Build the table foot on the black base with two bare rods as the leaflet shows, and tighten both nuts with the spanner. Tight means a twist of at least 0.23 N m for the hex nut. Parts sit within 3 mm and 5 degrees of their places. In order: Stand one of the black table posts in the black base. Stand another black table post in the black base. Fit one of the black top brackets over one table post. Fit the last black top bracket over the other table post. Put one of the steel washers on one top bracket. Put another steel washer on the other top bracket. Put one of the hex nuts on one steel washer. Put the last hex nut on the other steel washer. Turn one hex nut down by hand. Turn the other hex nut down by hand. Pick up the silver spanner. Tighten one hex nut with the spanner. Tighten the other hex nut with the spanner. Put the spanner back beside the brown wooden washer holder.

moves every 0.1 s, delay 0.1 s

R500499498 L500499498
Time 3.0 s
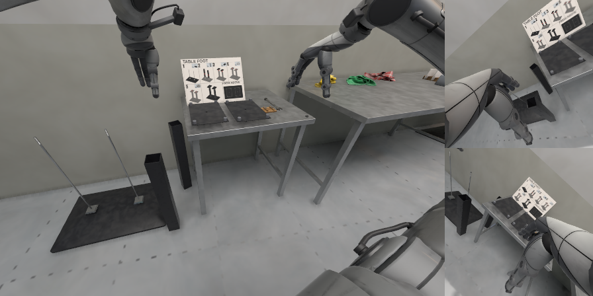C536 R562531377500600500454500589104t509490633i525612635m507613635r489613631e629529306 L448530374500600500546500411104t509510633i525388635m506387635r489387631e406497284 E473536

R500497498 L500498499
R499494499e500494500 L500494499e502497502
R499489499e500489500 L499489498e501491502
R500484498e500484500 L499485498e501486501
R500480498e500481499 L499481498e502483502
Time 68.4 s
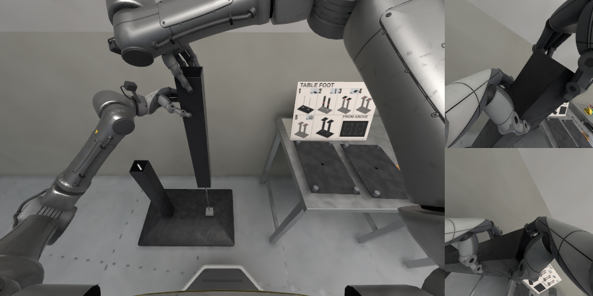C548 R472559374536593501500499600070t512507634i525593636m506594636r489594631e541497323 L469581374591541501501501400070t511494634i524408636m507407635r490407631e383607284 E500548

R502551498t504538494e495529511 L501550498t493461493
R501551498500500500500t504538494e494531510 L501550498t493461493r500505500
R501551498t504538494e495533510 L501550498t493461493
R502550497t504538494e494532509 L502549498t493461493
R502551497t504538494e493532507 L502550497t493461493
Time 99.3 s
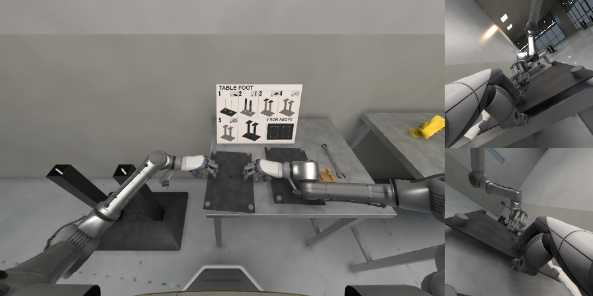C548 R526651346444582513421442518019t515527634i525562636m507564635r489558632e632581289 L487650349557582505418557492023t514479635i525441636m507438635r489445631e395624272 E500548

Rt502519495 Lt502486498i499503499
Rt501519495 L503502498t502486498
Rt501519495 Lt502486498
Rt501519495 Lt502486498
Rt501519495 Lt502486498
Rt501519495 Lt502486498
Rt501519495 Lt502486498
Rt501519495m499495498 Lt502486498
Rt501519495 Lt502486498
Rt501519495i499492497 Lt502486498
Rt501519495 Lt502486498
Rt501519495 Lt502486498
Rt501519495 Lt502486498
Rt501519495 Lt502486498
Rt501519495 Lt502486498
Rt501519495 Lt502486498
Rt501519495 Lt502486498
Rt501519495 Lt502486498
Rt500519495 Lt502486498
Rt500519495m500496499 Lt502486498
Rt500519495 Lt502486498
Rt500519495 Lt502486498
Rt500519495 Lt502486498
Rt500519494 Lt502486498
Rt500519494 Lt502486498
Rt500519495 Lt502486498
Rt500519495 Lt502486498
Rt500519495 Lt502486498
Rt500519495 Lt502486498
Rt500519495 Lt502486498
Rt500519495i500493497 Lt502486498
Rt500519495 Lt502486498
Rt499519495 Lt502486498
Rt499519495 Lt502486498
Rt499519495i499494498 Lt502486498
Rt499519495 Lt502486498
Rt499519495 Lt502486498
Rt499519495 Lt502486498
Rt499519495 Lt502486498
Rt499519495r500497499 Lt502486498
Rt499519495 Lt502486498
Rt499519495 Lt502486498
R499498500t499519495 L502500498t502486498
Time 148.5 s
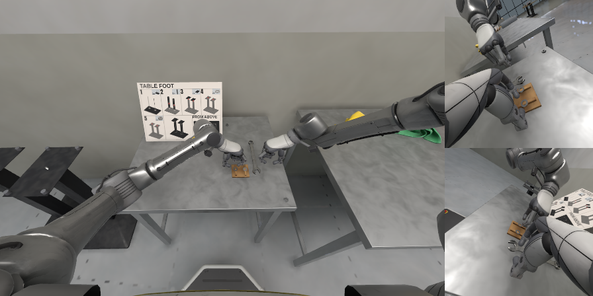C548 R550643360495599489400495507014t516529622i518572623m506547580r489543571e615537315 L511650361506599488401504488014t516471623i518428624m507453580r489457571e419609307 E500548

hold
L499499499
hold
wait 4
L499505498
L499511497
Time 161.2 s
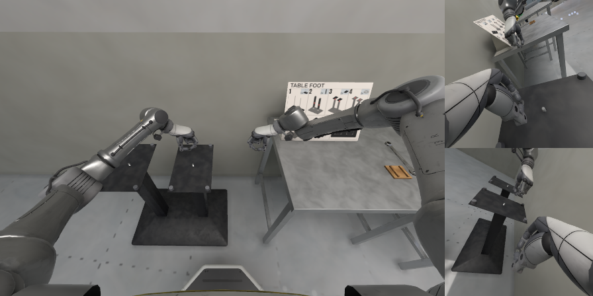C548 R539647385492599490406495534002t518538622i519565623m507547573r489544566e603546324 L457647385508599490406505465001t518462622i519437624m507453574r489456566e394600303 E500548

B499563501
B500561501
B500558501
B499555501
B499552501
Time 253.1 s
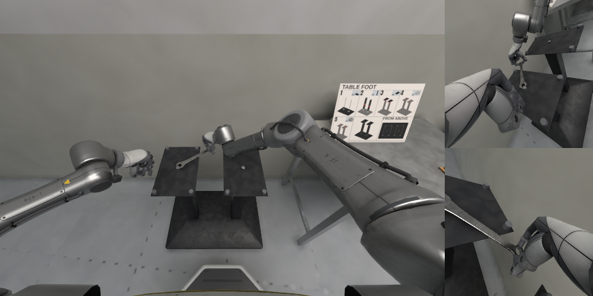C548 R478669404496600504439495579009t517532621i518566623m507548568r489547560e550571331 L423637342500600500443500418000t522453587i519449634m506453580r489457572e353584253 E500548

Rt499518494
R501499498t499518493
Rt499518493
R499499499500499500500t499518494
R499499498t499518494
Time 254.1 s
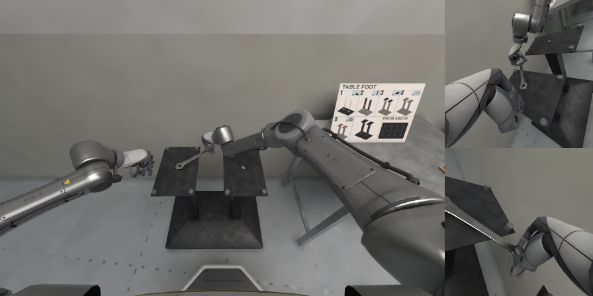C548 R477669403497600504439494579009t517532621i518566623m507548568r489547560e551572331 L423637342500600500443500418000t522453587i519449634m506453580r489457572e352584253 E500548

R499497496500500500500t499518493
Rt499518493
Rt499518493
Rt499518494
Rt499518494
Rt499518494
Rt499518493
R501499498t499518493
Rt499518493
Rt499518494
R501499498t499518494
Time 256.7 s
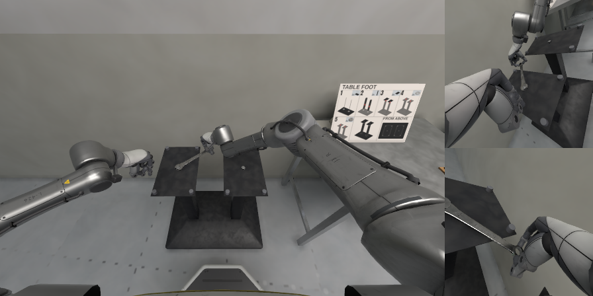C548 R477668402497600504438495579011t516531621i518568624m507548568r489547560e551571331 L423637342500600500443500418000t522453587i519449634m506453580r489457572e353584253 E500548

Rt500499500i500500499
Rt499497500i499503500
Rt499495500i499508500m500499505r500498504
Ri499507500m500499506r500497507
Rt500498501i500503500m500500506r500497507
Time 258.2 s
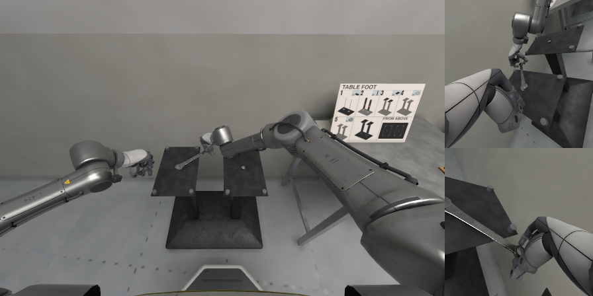C548 R476669402497600504438494579018t516526622i518575624m507547580r489544571e550572331 L423637342500600500443500418000t522453587i519449634m506453580r489457572e353584253 E500548

Rt501505500i500495500
Rt501505500
Rt501505500i501495500
Rt501505500i501495500
Rt500501499i500499499
Rt501508497i501492496m500500499r500500499
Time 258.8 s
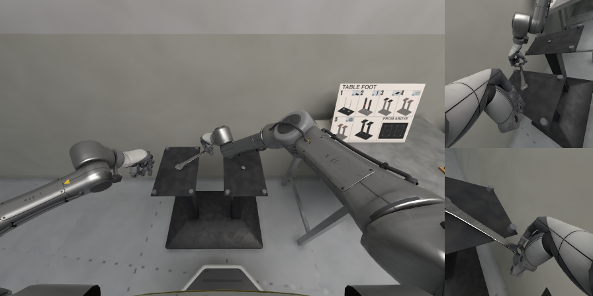C548 R476669402497600504438494579010t517532622i518570624m507547580r489544571e550572331 L423637342500600500443500418000t522453587i519449634m506453580r489457572e353584253 E500548

Rt501516495i502485493m500500496r500500497
Rt502520493i504482491
Rt501519494m500500497r500500497
Rt502519494i503482492m500500497r500500497
Rt501518493i501481491m500500497r500500497
Rt502518493m500500497r500500497
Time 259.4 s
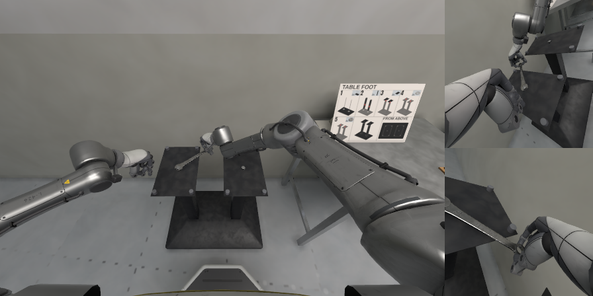C548 R476669402497600504439495579007t517534622i519569623m507547574r489544566e550572331 L423637342500600500443500418000t522453587i519449634m506453580r489457572e353584253 E500548

Rt502518493m500500497r500501497
Rt502518494m500500497r500501497
R503499496500502500500t502518494m500500497r500501497
R509498488500508500500t502518493m500501497r500501498
R515497480500514500500t502518493
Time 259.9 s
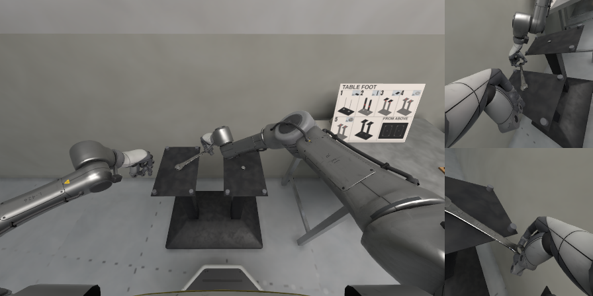C548 R477669401497600504440495580008t517534622i518568623m507548569r489545561e551572331 L423637342500600500443500418000t522453587i519449634m506453580r489457572e353584253 E500548

R517497476500517500500t502518493r500502499
R515498475500517500500t502518494
R513499475499517500500t502518494e514505498
R512500473499518500500t502518494e510504498
R510499472500518500500t502518493e507506497
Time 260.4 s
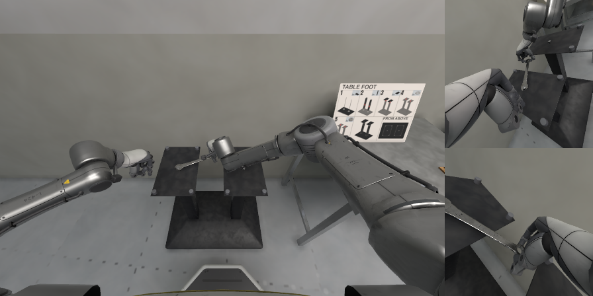C548 R485668388498600505468494595008t517534622i518568623m507548568r489547560e565575330 L423636342500600500443500418000t522453587i519449634m506453580r489457572e352584253 E500548

R509499472500517500500t502518493e504508497
R507500473499516499500t502518493e500508497
R505500478499513499500t502518494e497508497
R503499487500507499500t502518494e496504499
Rt501518493
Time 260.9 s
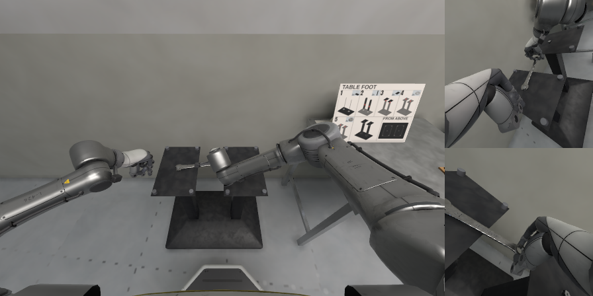C548 R488668376499600506495494600008t517534622i518568623m507548568r489547560e568579328 L423637342500600500443500418000t522453587i519449634m506453580r489457572e353584254 E500548

R502500499500501500500t502518493
Rt501518493
Rt501518494
R502499496500502500500t501518494
R502499486500508500500t501518494
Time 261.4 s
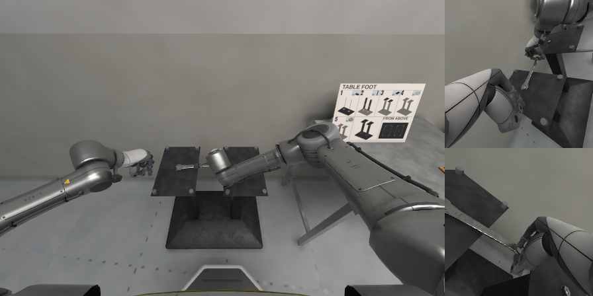C548 R488668375500600506497494600008t517534622i518568623m507548568r489547560e568579328 L423636342500600500443500418000t522453587i519449634m506453580r489457572e353584254 E500548

R502499476500514500500t501518493
R500499472500516500500t501518493e490512496
R499499472500517500500t501518493e486512496
R497500471499517500500t501518493
R495500471499518499500t501518494
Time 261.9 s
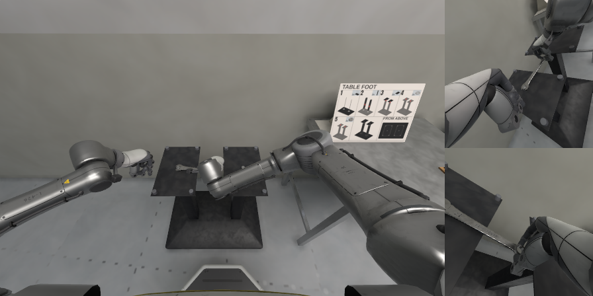C548 R488668363501600506523494597008t517534622i518568623m507548568r489547560e565584326 L423636342500600500443500418000t522453587i519449634m506453580r489457572e353584253 E500548

R493499471500518499500t501518494
R491499472500517499500t501518493
R490500474500516500500t501518493e477515491
R492499479500513500500t501518493
R496499487500507499500t501518493
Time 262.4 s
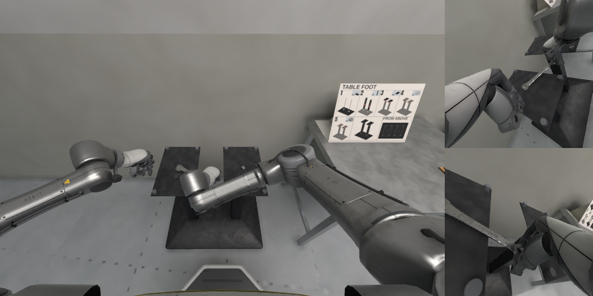C548 R483668349502600505552495585008t517534622i518568623m507548568r489547560e555594322 L423636342500600500443500418000t522453587i519449634m506453580r489457572e353584254 E500548

Rt501518493
R502499499500501500500t501518494
Rt501518494
R500499497500501500500t501518494
R496499490500506500500t501518493
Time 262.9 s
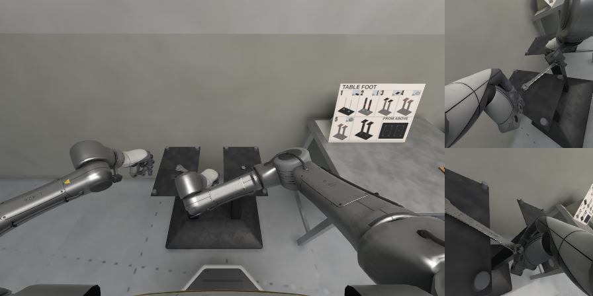C548 R482668347503600505556494582008t517534622i518568623m507548568r489547560e552596320 L424636342500600500443500418000t522453587i519449634m506453580r489457572e353584254 E500548

R491499483500512500500t501518493
R487500480500514500500t501518493
R486499480500514500500t501518493
R486499481500513500500t501518494e475508489
R488499485501511500500t501518494e477501494
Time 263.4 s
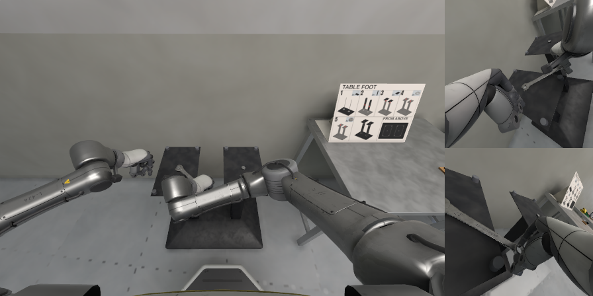C548 R476668338504600503573495568008t517534622i518569623m507548568r489547560e543602315 L423637342500600500443500418000t522453587i519449634m506453580r489457572e353584254 E500548

R493499491501507500500t501518494e486498498
Rt501518493
Rt501518493
Rt501518493
R503499499500499500500t501518494
R506498499500498500500t501518494
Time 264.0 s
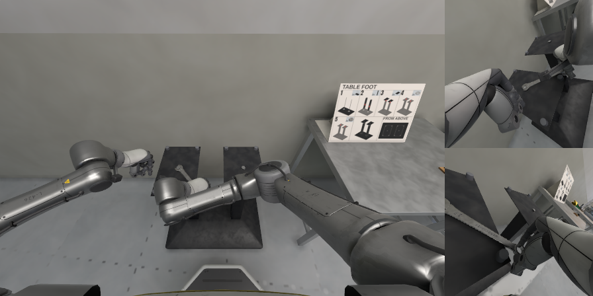C548 R474668335505600504579494562008t517534622i518568623m507548568r489547560e537602313 L424636342500600500443500418000t522453587i519449634m506453580r489457572e353584254 E500548

R510498498500497500500t501518493
R512497496t501518493e510494507
R515497497501498500500t501518493e512490509
R519497502500494500500t501518494e519490511
R524498510500489500500t501518494e528488513
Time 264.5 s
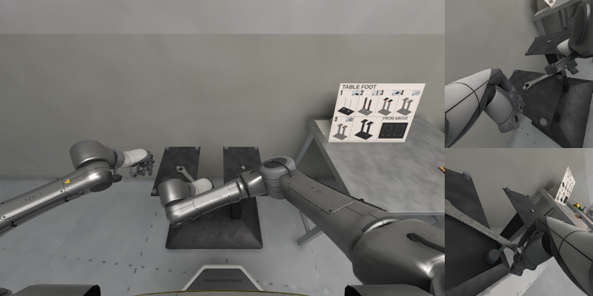C548 R478667335505600505576493565008t517534622i518568623m507548568r489547560e542600316 L423636342500600500443500418000t522453587i519449634m506453580r489457572e353584254 E500548

R527498521500484500500t501518493e533481516
R526498529500480500500t501518493e535475517
R523498534500478500500t501518493e533473516
R519499537500478501500t501518493e530472514
R515499538500478501500t501518493e526474511
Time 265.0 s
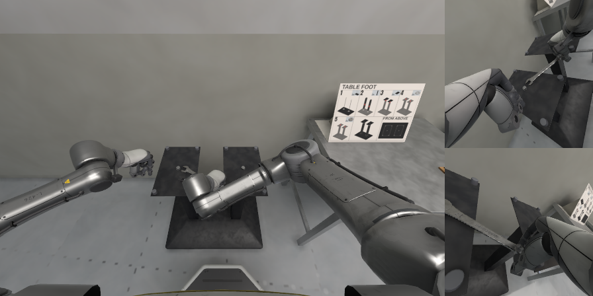C548 R491667347504600506552493585008t517534622i518568623m507548568r489547560e559589324 L423636342500600500443500418000t522453587i519449634m506453580r489457572e353584254 E500548

R512498540500478501500t501518494e523476509
R508498541500478501500t501518494e520478507
R505498541500478501500t501518494e515480506
R502498542500477501500t501518493e510483505
R499498541501478501500t501518493e505486504
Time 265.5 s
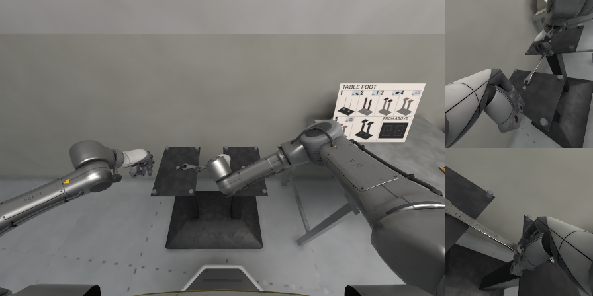C548 R496667369502600506514494599008t517534622i518568623m507548568r489547560e570577329 L423636342500600500443500418000t522453587i519449634m506453580r489457572e352584254 E500548

R496498536501481502500t501518493e500490503
R496497529501484502500t501518493
R498497516t501518493
Rt501518493
R500498500500500501500t501518493
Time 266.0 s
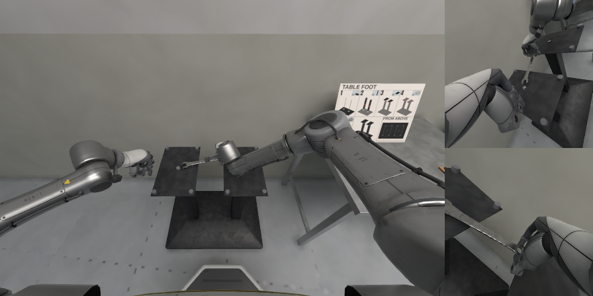C548 R494667385499600506483494598008t517534622i518568623m507548568r489547560e571571331 L423637342500600500443500418000t522453587i519449634m506453580r489457572e353584253 E500548

R500499499t501518494
Rt501518494
Rt501518493
Rt501518493
R500499500t501518493
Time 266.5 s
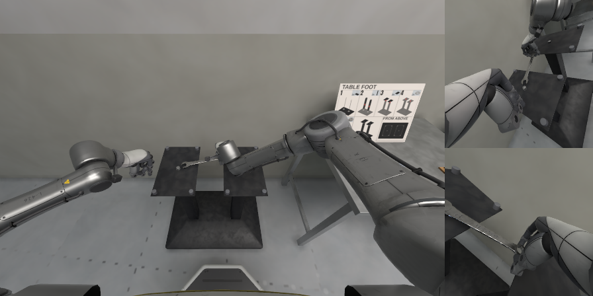C548 R494667386499600506483494598008t517534622i518568623m507548568r489547560e571572331 L423637342500600500443500418000t522453587i519449634m506453580r489457572e353584253 E500548

Rt501518493
Rt501518493
Rt501518493
Rt501518494
Rt501518494
R500502499500499500500t501518493
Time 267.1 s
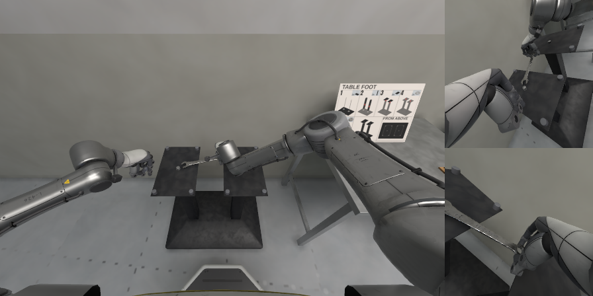C548 R494667386499600506483494598008t517534622i518568623m507548568r489547560e571572331 L423637342500600500443500418000t522453587i519449634m506453580r489457572e353584253 E500548

R499507498t501518493
R497508497t501518493
R494505496t500518493
R495502496t500518493
Rt500518494
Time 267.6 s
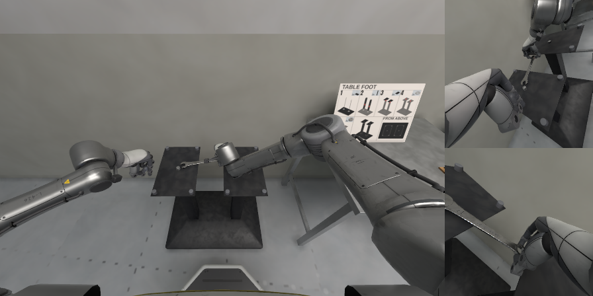C548 R492670385499600506482494598008t517534622i518568623m507548568r489547560e569574330 L423637342500600500443500418000t522453587i519449634m506453580r489457572e352584253 E500548

Rt500518494
Rt500518494
R501499500500499500500t500518493
R498499505500495500500t500518493
R493498513500490500500t500518493
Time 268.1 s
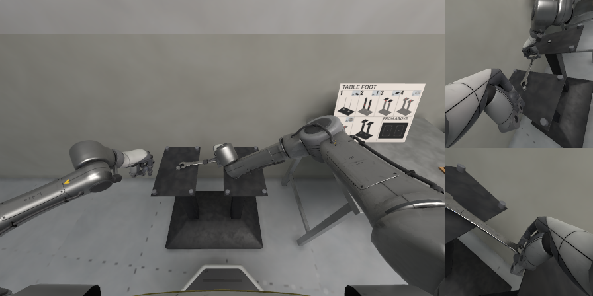C548 R492671385499600506482494598008t517534622i518568623m507548568r489547560e569575330 L423637342500600500443500418000t522453587i519449634m506453580r489457572e353584253 E500548

R492498512500490501500t500518493
R495499506500494501500t500518493
R498499500t500518494
R500498496501501500500t500518494
R502499492501503500500t500518494e499500500
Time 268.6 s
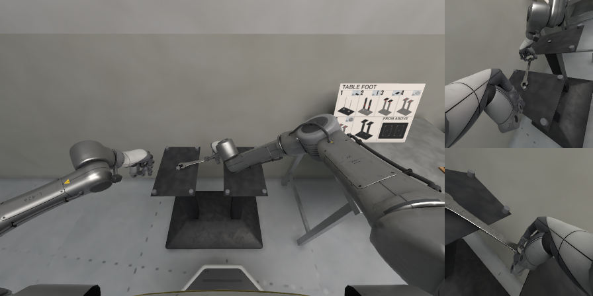C548 R489671389498600505469494595008t517534622i518568623m507548568r489547560e567574330 L423637342500600500443500418000t522453587i519449634m506453580r489457572e353584253 E500548

R503499489500505500500t500518493
R503499489500506500500t500518493
R502499489500506500500t500518493
R502499491500504500500t500518493
R501499494500503500500t500518494
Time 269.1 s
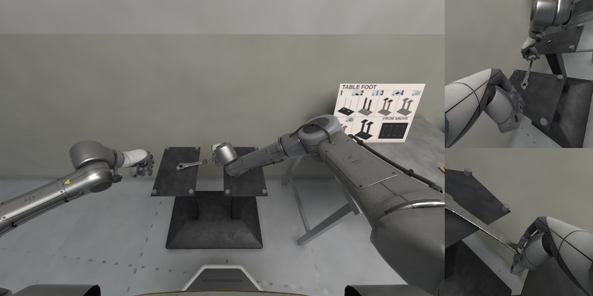C548 R489670385498600506478494597008t517534622i518568623m507548568r489547560e568575330 L423637342500600500443500418000t522453587i519449634m506453580r489457572e353584253 E500548

R500499499500500500500t500518494
R498499504500497500500t500518494
R498499505500496500500t500518493
Rt500518493
Rt500518493
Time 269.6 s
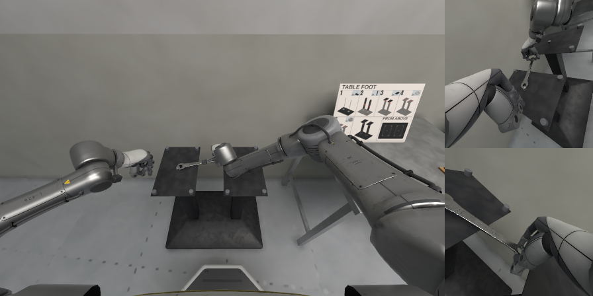C548 R489671385498600506477494597008t517534622i518568623m507548568r489547560e567575330 L423637342500600500443500418000t522453587i519449634m506453580r489457572e353584253 E500548

Rt500518494
Rt500518494
R499499499t500518494
R498499500500499500500t500518493
R498499497500500500500t500518493
